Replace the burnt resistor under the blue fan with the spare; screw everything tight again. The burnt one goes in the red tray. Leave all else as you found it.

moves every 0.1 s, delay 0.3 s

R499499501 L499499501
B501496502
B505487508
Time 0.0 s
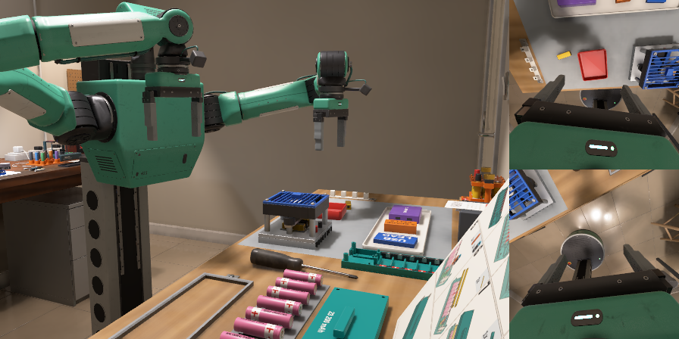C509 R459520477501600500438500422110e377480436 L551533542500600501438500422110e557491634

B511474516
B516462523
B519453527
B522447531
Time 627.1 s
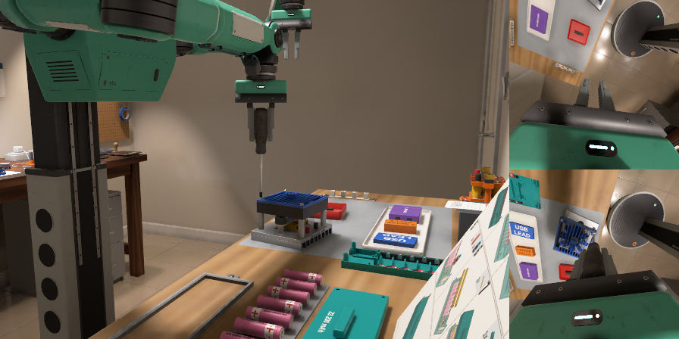C509 R505523491500600500402500518029e459467410 L527472569499600500402499518018e512446656

R498503499499509500500
hold
hold
hold
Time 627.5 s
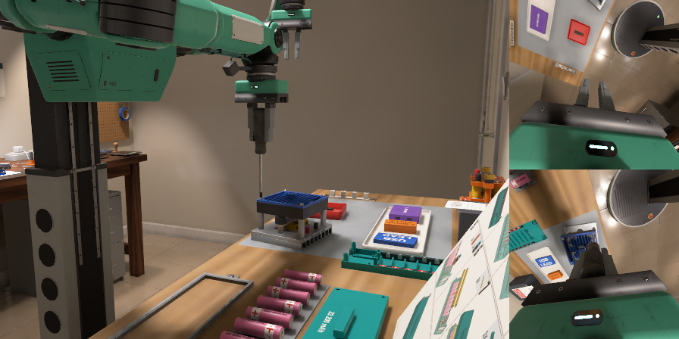C509 R505523491500600500418500557029e459469410 L527472569499600500402499518018e512446656

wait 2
R498503499500514500500
R498503499499526500500
R498503499499520500500
hold
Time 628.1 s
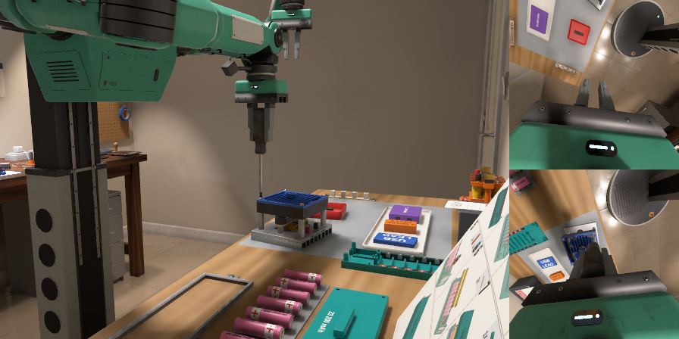C509 R505523491500600500420500560029e459469410 L527472569499600500402499518018e512446656

hold
hold
hold
hold
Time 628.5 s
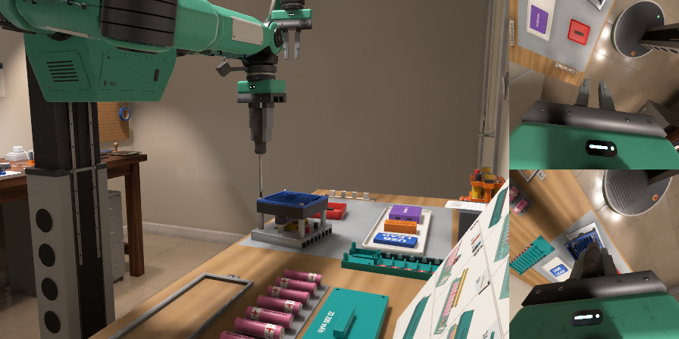C509 R505523491501600500435501576029e459470411 L527472569499600500402499518018e512446656

hold
R498503499500515501500
R498503499500526501500
R498503499500520500500
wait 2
R498503499500502501500
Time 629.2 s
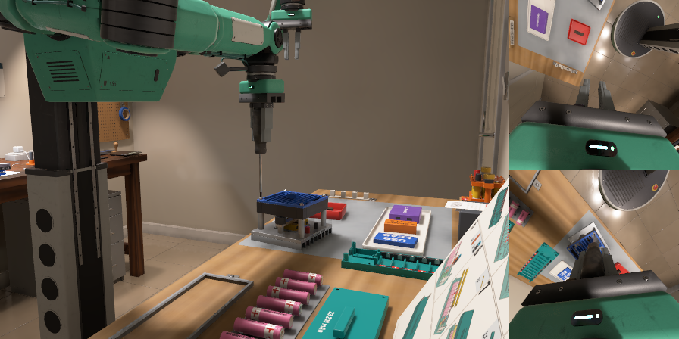C509 R505523491500600500453500588029e459472411 L527472569499600500402499518018e512446656

hold
hold
R497503499500512500500
R497503499500522500500
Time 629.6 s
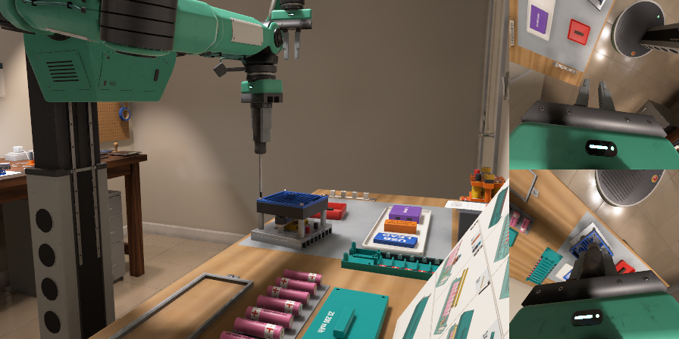C509 R505523491500600500456500590029e459472411 L527472569499600500402499518018e512446656

R498503499500517501500
hold
hold
hold
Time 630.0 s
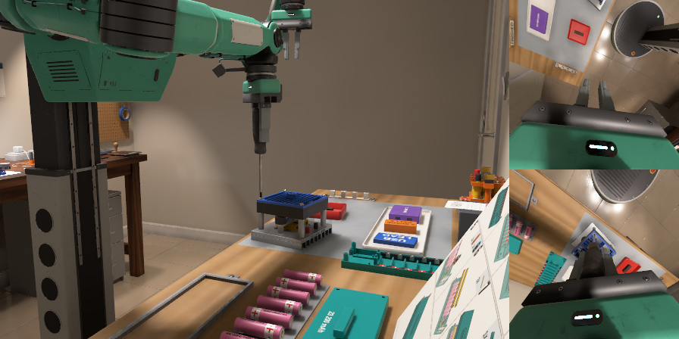C509 R505523491501600500472501596029e459473411 L527472569499600500402499518018e512446656

R497493499e501494499
R497480499501503501500 L497498497499500500532
R495463497505506501500 L492492482495502501500
R493454497510509502500 L486486465490504502500
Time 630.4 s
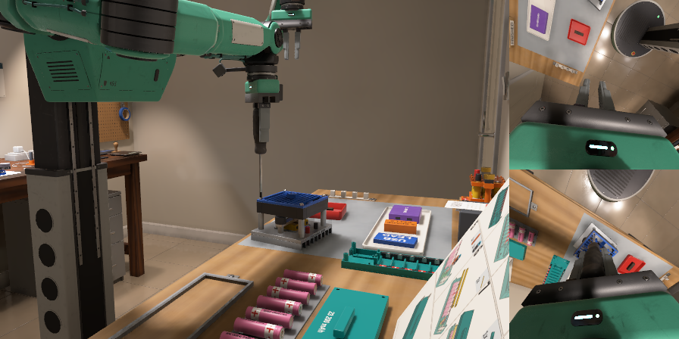C509 R505523491500600500474500597029e459472411 L527472569499600500402499518018e512446656

R491448494515513502500 L481481449485505503500
R490444493518516502500 L478477440482506504500
R490443493520518501500 L476475437481507505500e522495470
R490443494520518500500 L476475438481507506500e521495468
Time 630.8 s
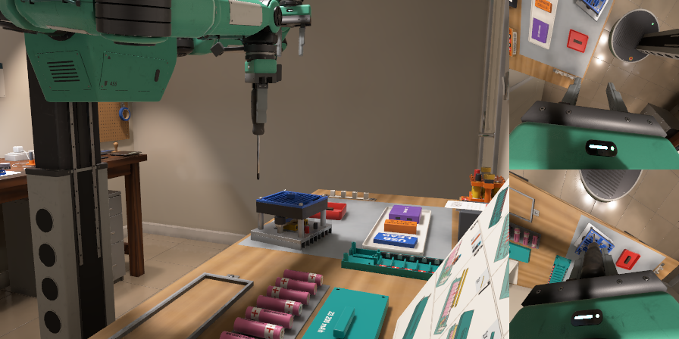C509 R503510491499600507483492598029e457467407 L524469562498600492402499521050e515445653

R491442495519517499500 L475475439481507507500e521499466
R492442494519517497500 L475475438480507507500e520501463
R493443493519517496500 L476474438480507507500
R493445493519517495500 L476475439482506507500
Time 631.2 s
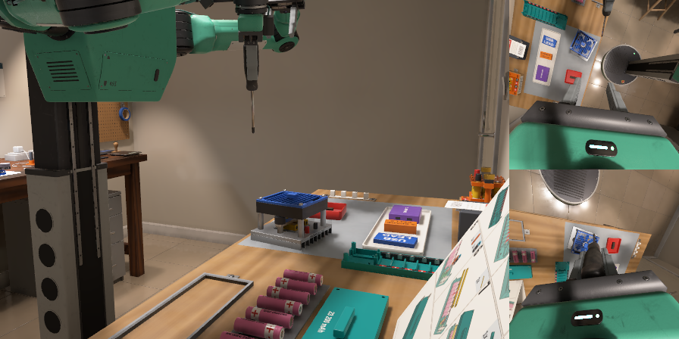C509 R500485488503593536508464593029e447464397 L515459536488594467405499531050e524443640

R494452494516514495500 L477482444484505507500
R495463495512511495500 L479492451487504506500
R497479498506506497500 L483506463492503503500e509510470
R499493500502502499500 L486518474497501501500e506508478
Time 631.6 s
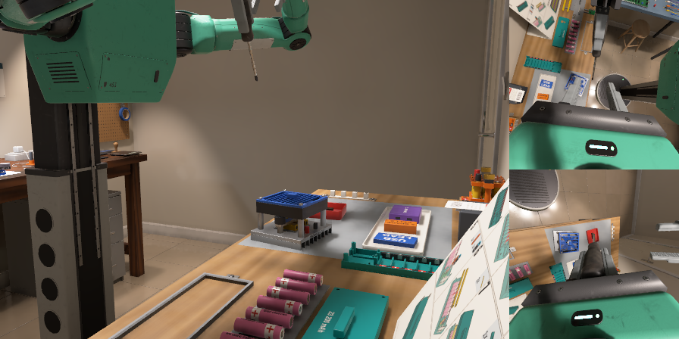C509 R497457485524577559529436571029e434461388 L504448506473577443409499542050e535445618

L488522480e504507481
L490521483500500500460
L494512490500500500460
L497503497499500500461
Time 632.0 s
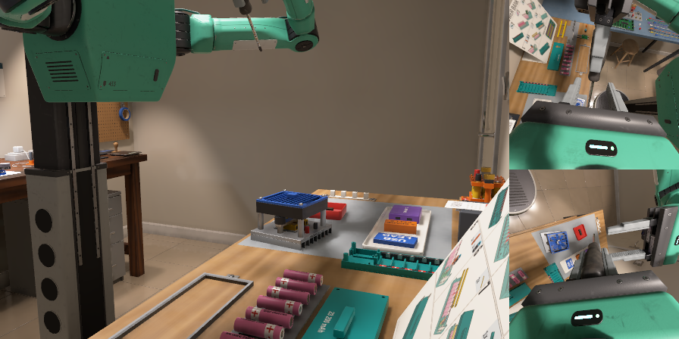C509 R496450483531571563531429563029e431460387 L497450492468571437411499545050e537447609

hold
L498499502500500500500
hold
hold
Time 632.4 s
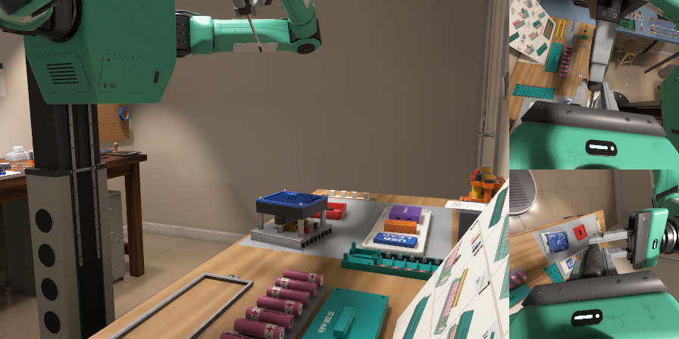C509 R496450483531571563532430564029e431461387 L495456487467570437411499545027e538449605

hold
R499499501500500499521
hold
hold
